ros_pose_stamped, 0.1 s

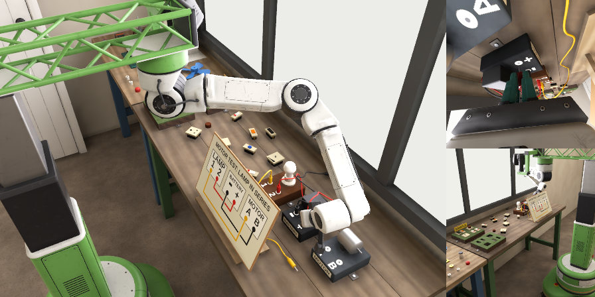R 636 -321 92, 22 60 -77, -94 34 -1, 12. Base. Camera 57 -937 1060, 33 70 -64, 89 -45 -3
pose: {position: {x: 0.6364, y: -0.3212, z: 0.0917}, orientation: {x: -0.540, y: 0.770, z: 0.193, w: 0.280}}
gripper: {position: 0.0117}
base: {forward: 0.0000, left: 0.0000, turn_left: 0.000}

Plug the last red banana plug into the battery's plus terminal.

pose: {position: {x: 0.6365, y: -0.3213, z: 0.0824}, orientation: {x: -0.540, y: 0.770, z: 0.192, w: 0.280}}
gripper: {position: 0.0000}
